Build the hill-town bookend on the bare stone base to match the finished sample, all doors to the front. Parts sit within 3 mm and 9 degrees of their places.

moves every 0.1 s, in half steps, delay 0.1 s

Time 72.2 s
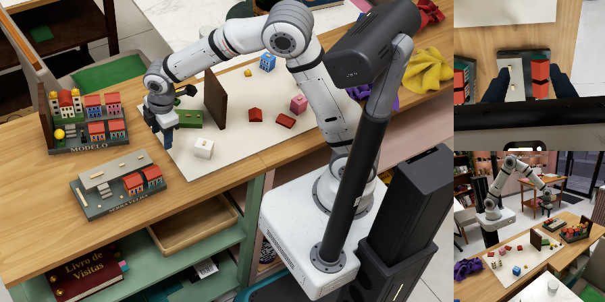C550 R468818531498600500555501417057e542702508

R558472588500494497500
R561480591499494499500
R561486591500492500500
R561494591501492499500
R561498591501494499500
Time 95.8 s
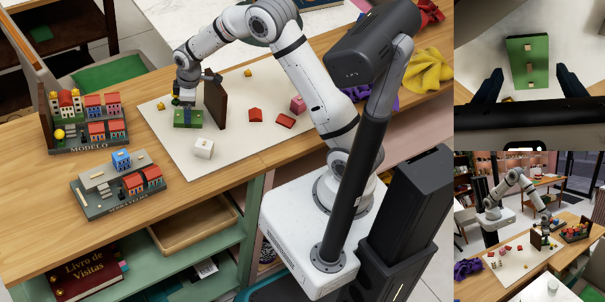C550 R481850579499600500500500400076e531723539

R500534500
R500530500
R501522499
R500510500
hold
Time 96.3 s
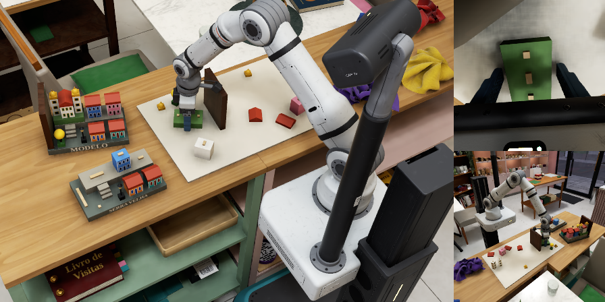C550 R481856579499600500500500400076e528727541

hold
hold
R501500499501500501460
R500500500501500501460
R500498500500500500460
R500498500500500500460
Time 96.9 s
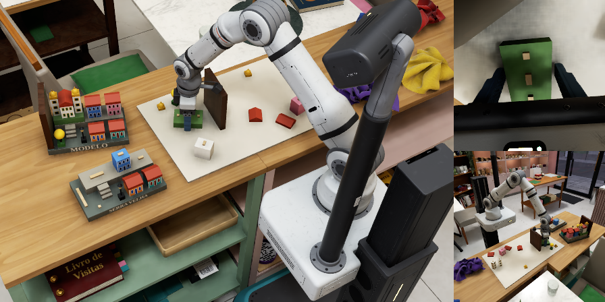C550 R481856580499600501500501400062e528726541

R500500500500500500460
R500500500500500500490
R499490499500500500490
R496470496500500500490
R486450483500496500500
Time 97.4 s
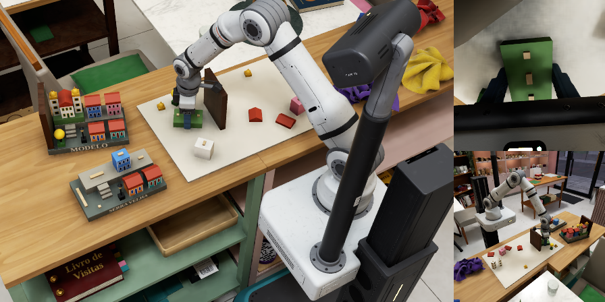C550 R480854579499600501500500400059e529725540

R471434467500492500500
R455434451501488499500
R444438443500486500500
R438446434500484500500
R436452431499484499500
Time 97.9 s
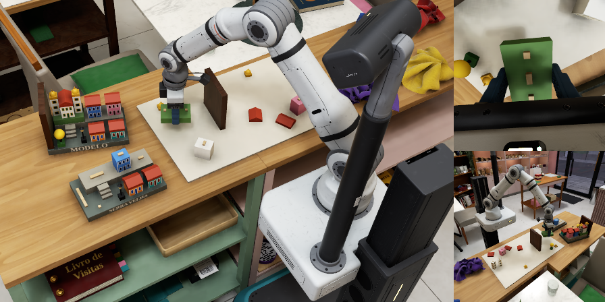C550 R468838566499600501511501401059e529718528

R433458429500484500500
R432464427499484501500
R432466427499482501500
R430470426500482500500
R430472426500482500500
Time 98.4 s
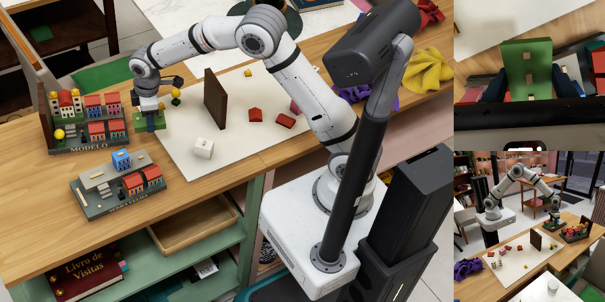C550 R450828547499600501526501403059e523718517

R430474426500482500500
R430476426500482500500
R429482424500482500500
R427490423499482501500
R427500423499482501500
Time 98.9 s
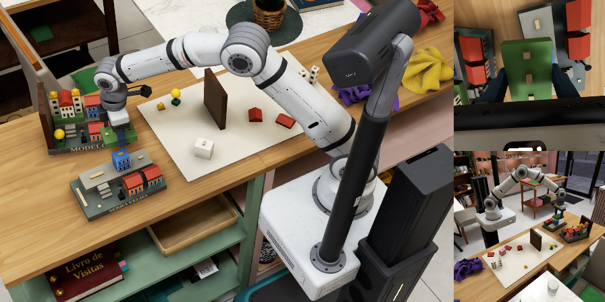C550 R431823527499600501542501409059e514724508

R436516431499484501500
R447534446500486500500
R465552464500490500500
R483566483
R496564496
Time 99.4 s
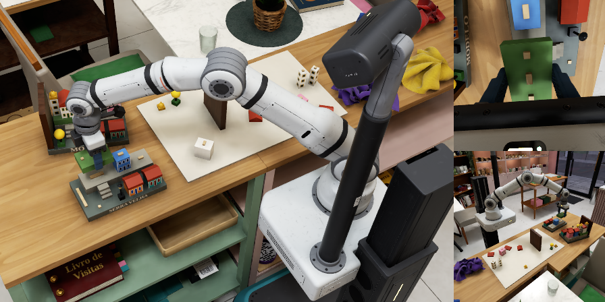C550 R419833514500600501551501414059e504737502

R500548500
R501528499
hold
hold
hold
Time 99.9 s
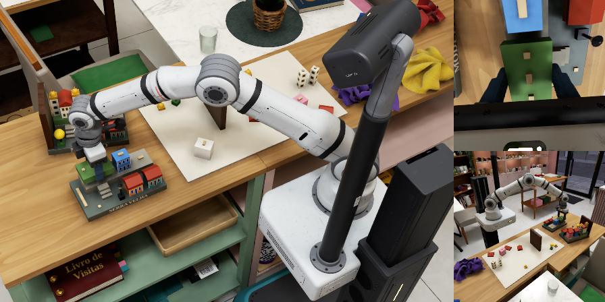C550 R419840514499600501551501414059e502740503

hold
R501514501
R503528500499500501500
R501526499
R500514500
R500508500
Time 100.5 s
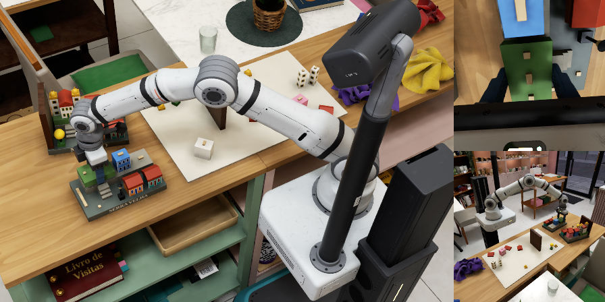C550 R419845514499600500551501414059e501742503

R500508500
hold
hold
R501502499500500500511
hold
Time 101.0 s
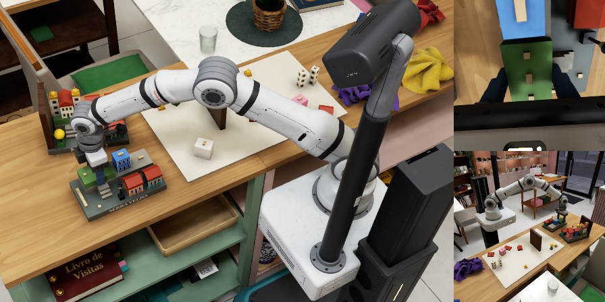C550 R419846514499600500551501414059e501742503

hold
hold
R500496500
R501478501
R506458503500498500500
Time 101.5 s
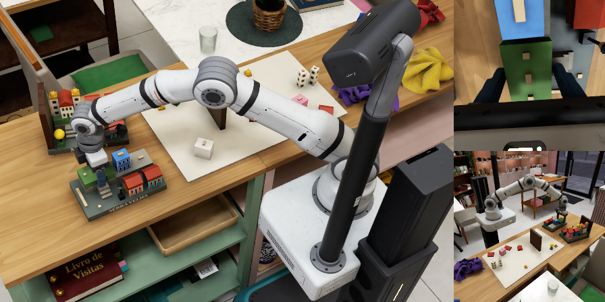C550 R419845514499600500551501414070e501741503

R520438509500494500500
R538428516500490500500
R561434528500482500500
R579450535500478500500
R591472539500474500500
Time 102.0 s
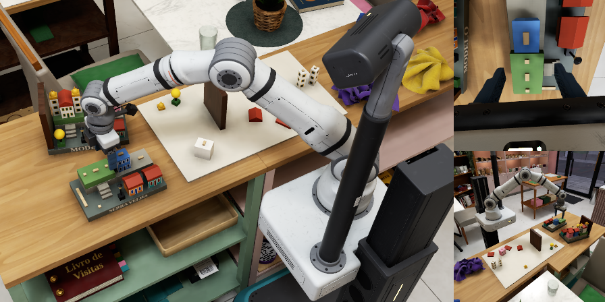C550 R432829519498600500561501421070e513725505

R596488541500472497500
R599502541500472497500
R597510542501474499500
R596516541500474500500
R594518539500472500500
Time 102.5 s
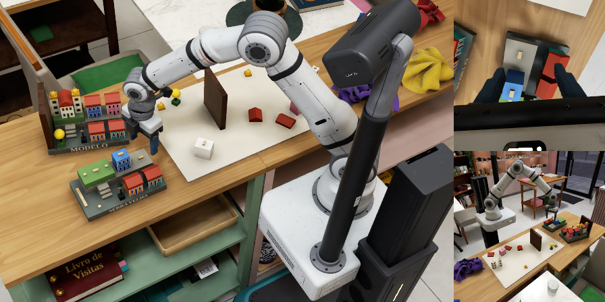C550 R457830530498600500579501439070e528712510

R596522541500472497500
R596522541500474497500
R594524542501474499500
R591524539501474499500
R584524535501476499500
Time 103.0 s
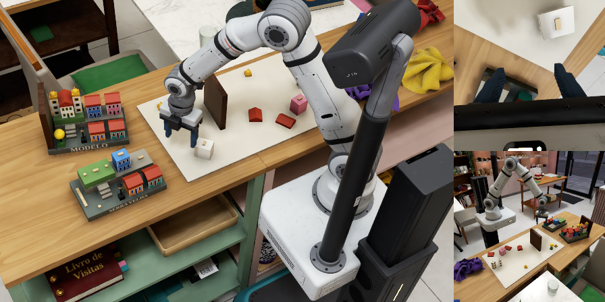C550 R483836541499600500592501461070e538706515

R572522530500480500500
R549520522500486500500
R530518513501492499500
R514512506
hold
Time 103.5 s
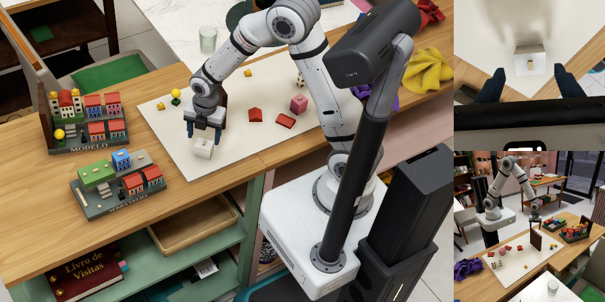C550 R494841546499600500596501472070e541706519

hold
hold
R499512499500500500496
R500526500
R500536500
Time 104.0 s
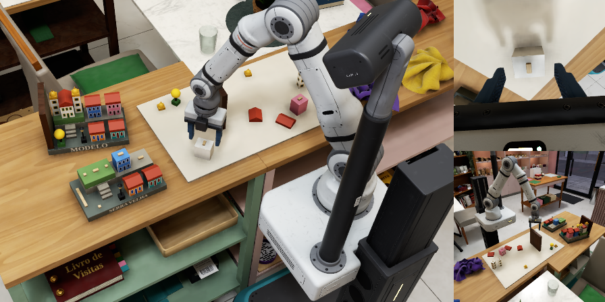C550 R495844546499600500596501472066e539707520

R500538500
R501534499
R500524500
R500512500
hold
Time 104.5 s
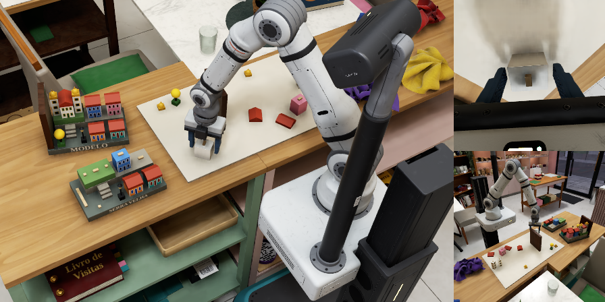C550 R494851546499600500596501472066e534711523

hold
hold
R500500500499500501460
R500500500499500501460
R500500500500500500460
R500498500500500500460
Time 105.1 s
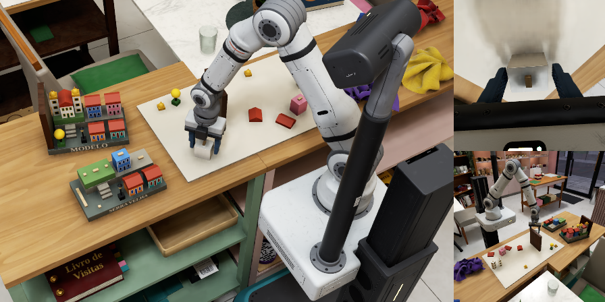C550 R495851546499600500596501472055e534711523

R500498500500500500460
R500500500500500500490
R499488499500498500490
R494468497500496500490
R485446493500486500500
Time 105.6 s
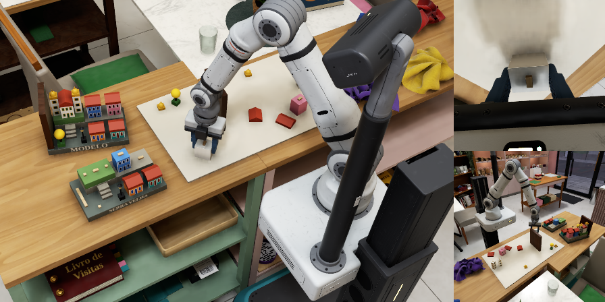C550 R494850546499600500596501472049e536710522

R470432487500472500500
R456432481500460500500
R447440477500450500500
R439450475499444499500
R435456474499442499500
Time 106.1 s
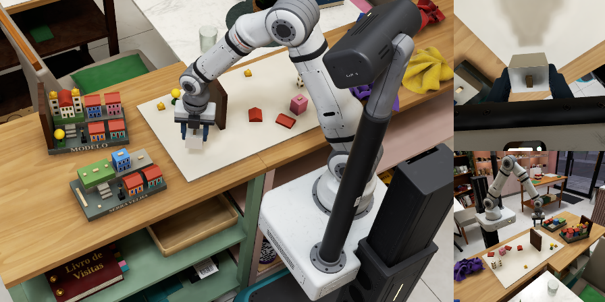C550 R484833542499600500600501506049e540705514

R434462472500440500500
R434468470501440501500
R434472470500440500500
R432474471500438500500
R431474472499438501500
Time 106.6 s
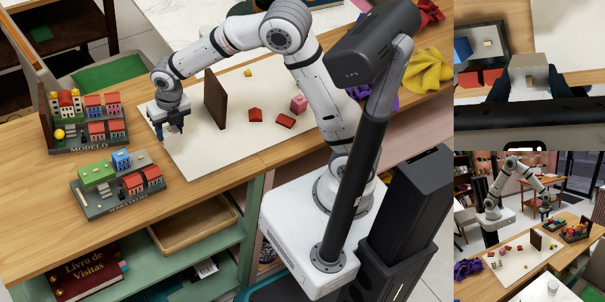C550 R466824534500600500582500558049e534707510

R432476471499438501500
R432480471500438500500
R432482471500438500500
R431484472500438500500
R430486471500436500500
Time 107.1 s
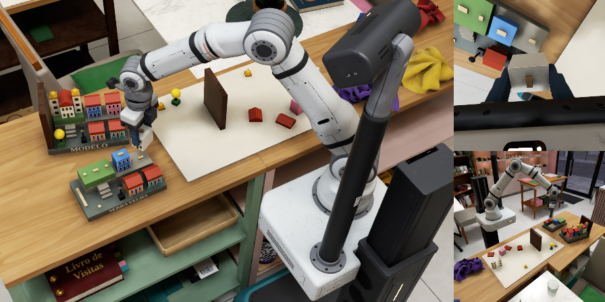C550 R448818526500600500536500593049e525713507

R430490471499436501500
R431494470499438501500
R432502471500438503500
R431512470501436501500
R438526474500442500500
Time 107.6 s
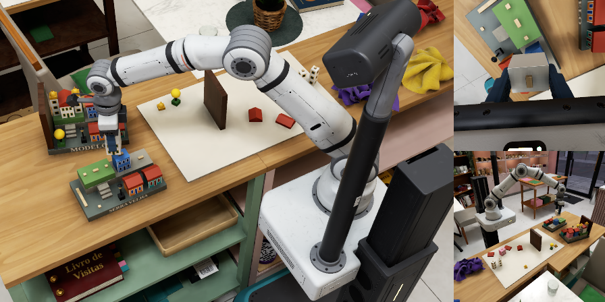C550 R430817518500600500478500598049e513725504

R448542478500454500500
R465546487499468501500
R482542493500484503500
R494528497500494503500
hold
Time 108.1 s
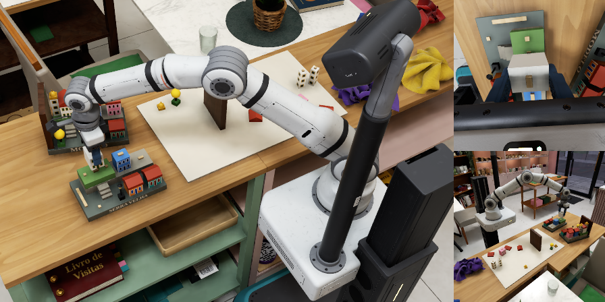C550 R419828514500600500449500586049e505735502

hold
hold
hold
R500510500501500499500
R500520500
R501526499
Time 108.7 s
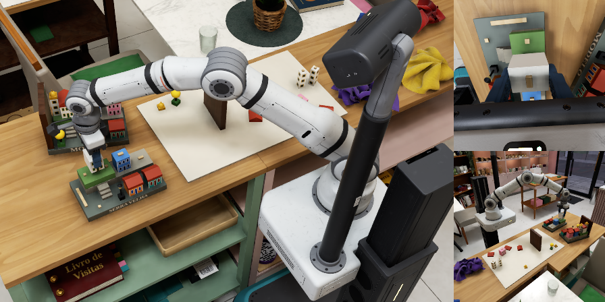C550 R420830514500600500449500586049e505736502

R500522500
R500518500
R500514500
R501510499
R503508500
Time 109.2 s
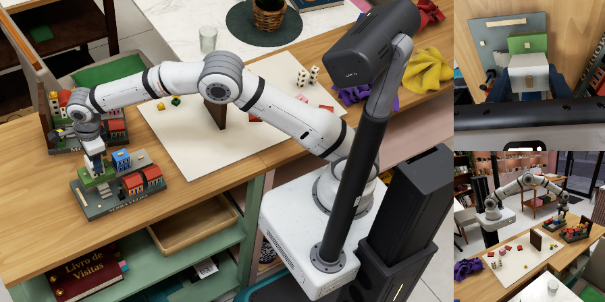C550 R419835514500600500449500586049e503738503

R500504500
hold
R500504500501500499500
hold
hold
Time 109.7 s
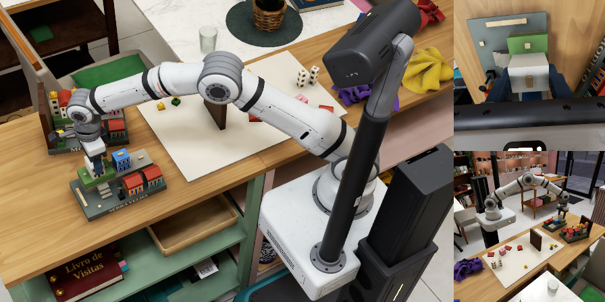C550 R419836514500600500449500586049e503738503

R500502500500500500521
hold
R500500500
R500492500
R500474500
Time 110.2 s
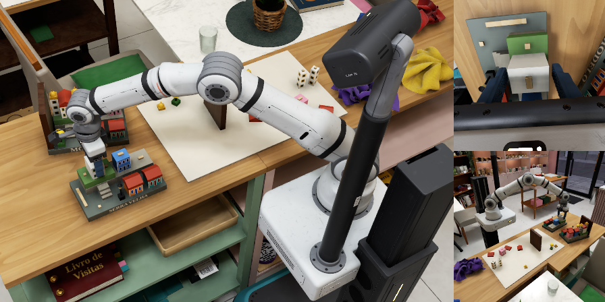C550 R419836514501600500449500586070e503738503

R504456501
R518448504500498500500
R537452509
R565466515500494500500
R590478521500492500500
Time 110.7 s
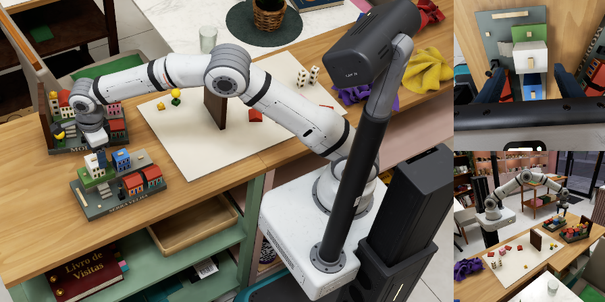C550 R425825515500600500448500585070e511727503

R606490528500490500500
R609498531500490497500
R609504531500490497500
R606508531500490500500
R607510535500490500500
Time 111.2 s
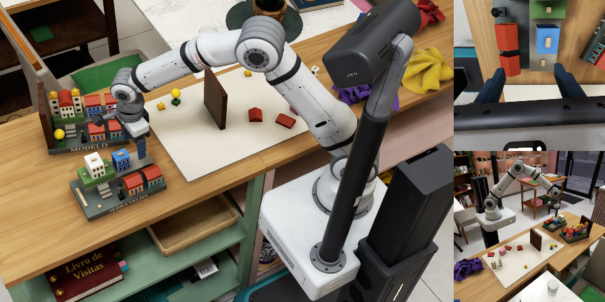C550 R452824523500600500440500580070e529710506

R604512538500490497500
R603514539500490497500
R601514541500490500500
R600514542500490500500
R599516544501490499500
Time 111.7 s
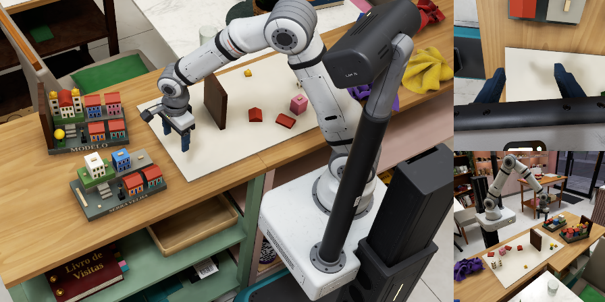C550 R480827533500600500433500574070e543702510

R598518546501490499500
R597518548501490499500
R597518551500490500500
R596520552500490500500
R594520553501492499500
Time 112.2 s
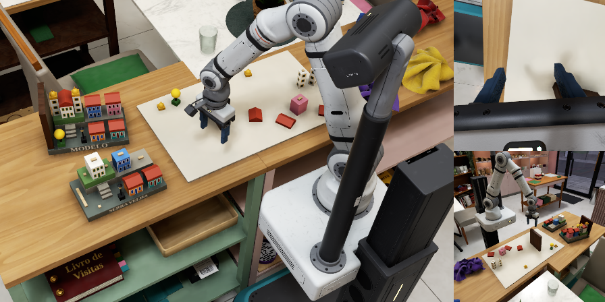C550 R506832546500600500426499567070e554699516

R593520555501492499500
R593520558500490497500
R591520562500490497500
R588522562501490499500
R587524563501490499500
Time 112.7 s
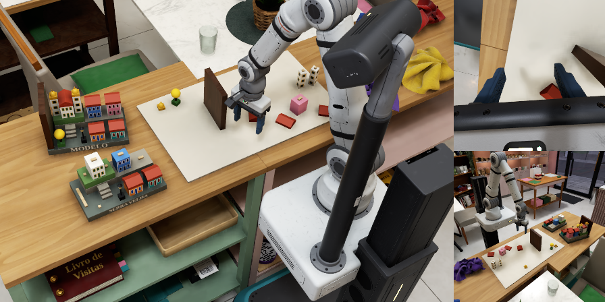C550 R531838562500600500420500561070e562699526

R588526565500490500500
R586528567500490500500
R579530563501492499500
R566530556501494499500
R546528542501496499500
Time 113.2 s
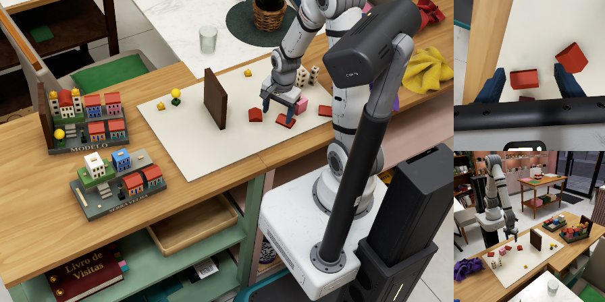C550 R553845578500600500416500554070e570704540

R528524526501496499500
R511514511
hold
hold
hold
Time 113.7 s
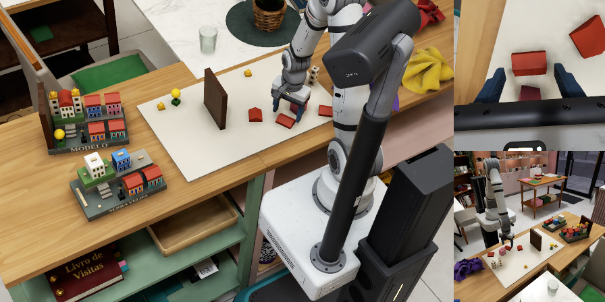C550 R559849582500600501414500552070e571706545

R500516503
R500532503
R501538501
R500530500
R501516499
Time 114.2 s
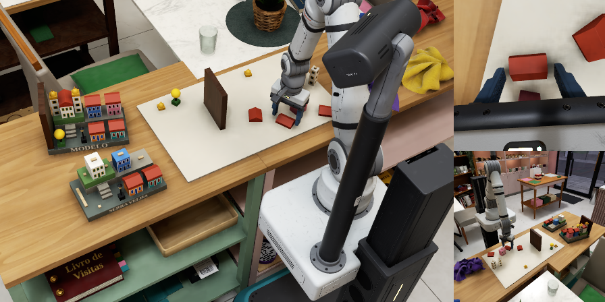C550 R559856583501600501414500552070e569711550

hold
hold
R499500499
R500500500500500500460
R500500500500500500460
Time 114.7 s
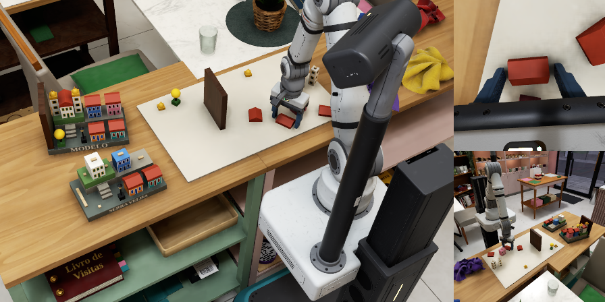C550 R559857583501600501414500552070e569711551

R500500500500500500460
R500500500500500500460
R500500500500500500460
R500500500500500500490
R500496500500500500490
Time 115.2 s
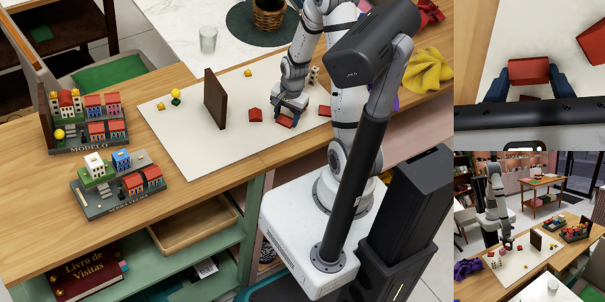C550 R559857583501600501414500552053e569711551

R499478499500500500490
R497454497
R492428494
R483412491500502500500
R470404487500504500500
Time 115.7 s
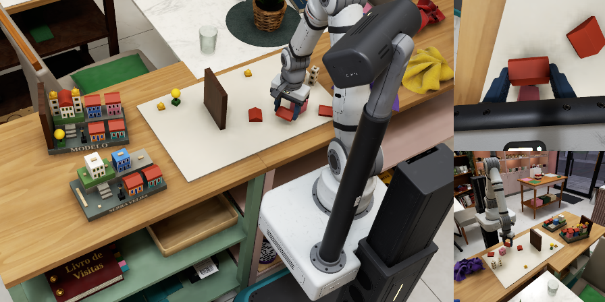C550 R557843582500600501415500552053e572703539

R458404480499504501500
R445412473499504501500
R434422467500506500500
R424434462500508500500
R416446459499508501500
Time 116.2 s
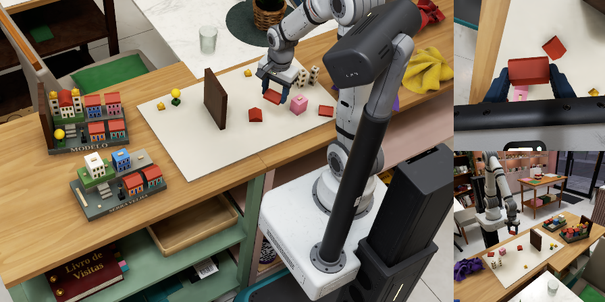C550 R541821574501600502418499557053e573694518

R410458457499510501500
R406466455497510500500
R403474452499510501500
R402482454500510500500
R402490454500510500500
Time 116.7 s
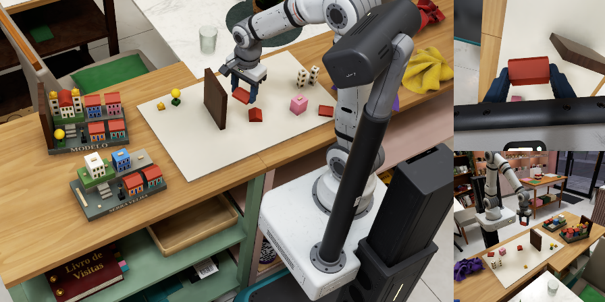C550 R516812562501600501423500564053e568693511

R400496452499510501500
R400500452499510501500
R400502452499510501500
R399506451499510501500
R400508452499510501500
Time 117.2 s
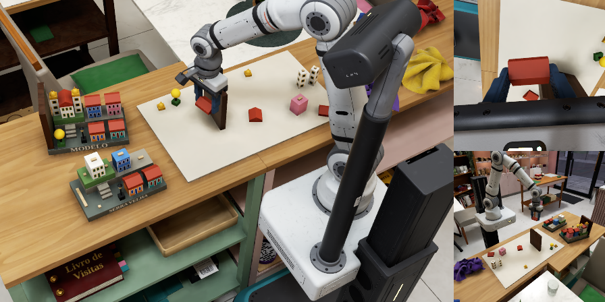C550 R490811549501600501429500571053e555697511

R402508451500510500500
R400510452501510501500
R400510452501510501500
R402510451499510501500
R402510451499510501500
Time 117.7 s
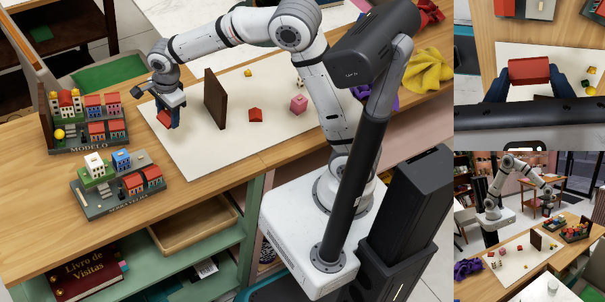C550 R464813536501600501436500577053e538705509

R402512454499510501500
R402512454500508500500
R402514451500508500500
R402516451500510503500
R404516454500510503500
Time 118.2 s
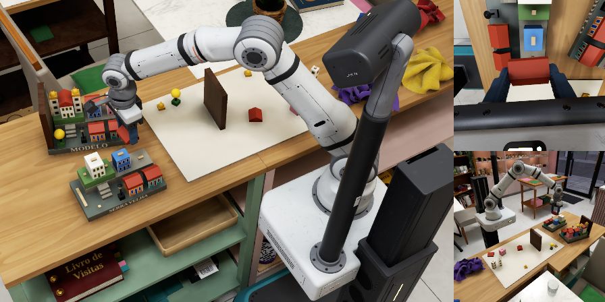C550 R437817523501600501443500582053e519718505

R414518458499510501500
R424522462500508500500
R447522474
R469520486501502501500
R487510493500502503500
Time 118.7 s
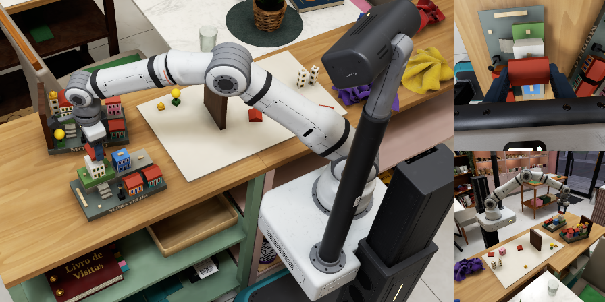C550 R420822515501600501448500585053e507733502

R497504497
hold
hold
R500508500
R500518500
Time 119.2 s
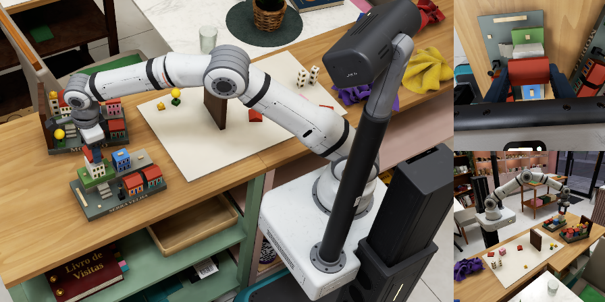C550 R420823514500600501449500586053e506733502

R500522500500500497500
R500520500
R500518500500500500500
R501512499
R501508501
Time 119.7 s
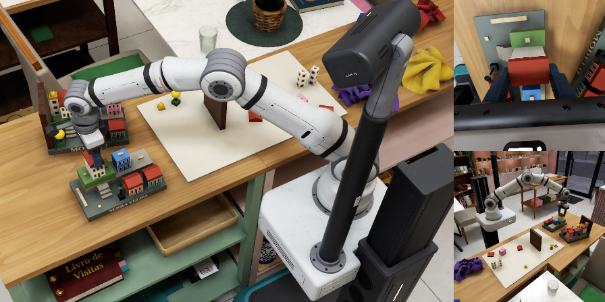C550 R420829514501600501449500586053e505735502

R500508500
R500506500
hold
hold
R500504500501500499510
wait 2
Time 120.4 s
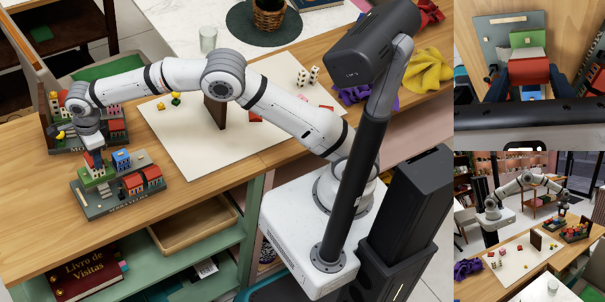C550 R420829514501600501449500586053e505736502

R500504500500500500500
hold
hold
R501486501
R506464503
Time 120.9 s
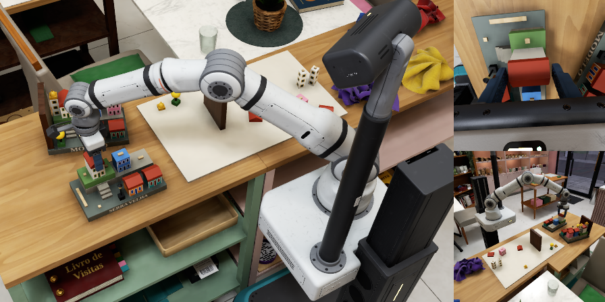C550 R420829514501600501449500586063e505735502

R520442514
R539430529500502500500
R559430543
R576442555500504500500
R587458560
